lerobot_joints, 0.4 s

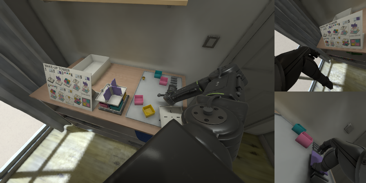R joints 61 84 -119 105 -8 -77 143, 358 -590 59, 25 -46 -85, 40 -75 52, 36, tips 13 15 105, 20 64 105, 5 63 105, -8 34 56, -18 33 50. L joints -24 127 29 118 89 -50 57, 504 263 368, 0 0 -100, -100 0 0, 81, tips 13 10 103, 18 -89 104, 3 -90 105, -11 -90 102, -24 -88 86. Torso joints 819. Base. Head -38 49. Camera 114 -49 646, 52 -40 -75, -61 -79 0
{"right_j1.pos": 61.4, "right_j2.pos": 84.2, "right_j3.pos": -118.8, "right_j4.pos": 104.8, "right_j5.pos": -7.8, "right_j6.pos": -76.9, "right_j7.pos": 142.7, "right_grip.pos": 45, "right_thumb_x.pos": 12.5, "right_thumb_y.pos": 15.0, "right_thumb_z.pos": 104.5, "right_index_x.pos": 20.0, "right_index_y.pos": 63.7, "right_index_z.pos": 105.2, "right_middle_x.pos": 5.4, "right_middle_y.pos": 63.3, "right_middle_z.pos": 105.2, "right_ring_x.pos": -8.2, "right_ring_y.pos": 33.8, "right_ring_z.pos": 55.6, "right_little_x.pos": -18.0, "right_little_y.pos": 33.0, "right_little_z.pos": 50.2, "left_j1.pos": -24.2, "left_j2.pos": 127.4, "left_j3.pos": 29.1, "left_j4.pos": 118.2, "left_j5.pos": 88.8, "left_j6.pos": -49.5, "left_j7.pos": 56.7, "left_grip.pos": 100, "left_thumb_x.pos": 12.7, "left_thumb_y.pos": 10.3, "left_thumb_z.pos": 103.3, "left_index_x.pos": 17.8, "left_index_y.pos": -89.0, "left_index_z.pos": 104.3, "left_middle_x.pos": 3.3, "left_middle_y.pos": -89.5, "left_middle_z.pos": 105.2, "left_ring_x.pos": -10.6, "left_ring_y.pos": -90.1, "left_ring_z.pos": 102.1, "left_little_x.pos": -23.7, "left_little_y.pos": -87.9, "left_little_z.pos": 85.7, "t1.pos": 818.9, "forward.pos": 0.0, "left.pos": 0.0, "turn_left.pos": 0.0, "pan.pos": -37.9, "tilt.pos": 48.9}

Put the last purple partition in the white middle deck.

{"right_j1.pos": 60.4, "right_j2.pos": 82.9, "right_j3.pos": -119.1, "right_j4.pos": 103.3, "right_j5.pos": -7.8, "right_j6.pos": -77.2, "right_j7.pos": 144.0, "right_grip.pos": 45, "right_thumb_x.pos": 12.7, "right_thumb_y.pos": 14.8, "right_thumb_z.pos": 104.6, "right_index_x.pos": 19.9, "right_index_y.pos": 64.1, "right_index_z.pos": 105.3, "right_middle_x.pos": 5.3, "right_middle_y.pos": 63.5, "right_middle_z.pos": 105.2, "right_ring_x.pos": -8.2, "right_ring_y.pos": 33.9, "right_ring_z.pos": 55.7, "right_little_x.pos": -17.9, "right_little_y.pos": 32.5, "right_little_z.pos": 49.9, "left_j1.pos": -24.2, "left_j2.pos": 127.4, "left_j3.pos": 29.1, "left_j4.pos": 118.1, "left_j5.pos": 88.8, "left_j6.pos": -49.5, "left_j7.pos": 56.7, "left_grip.pos": 100, "left_thumb_x.pos": 12.6, "left_thumb_y.pos": 10.3, "left_thumb_z.pos": 103.3, "left_index_x.pos": 17.8, "left_index_y.pos": -89.0, "left_index_z.pos": 104.3, "left_middle_x.pos": 3.3, "left_middle_y.pos": -89.5, "left_middle_z.pos": 105.3, "left_ring_x.pos": -10.6, "left_ring_y.pos": -90.1, "left_ring_z.pos": 102.1, "left_little_x.pos": -23.7, "left_little_y.pos": -87.9, "left_little_z.pos": 85.7, "t1.pos": 818.8, "forward.pos": 0.0, "left.pos": 0.0, "turn_left.pos": 0.0, "pan.pos": -37.8, "tilt.pos": 48.9}
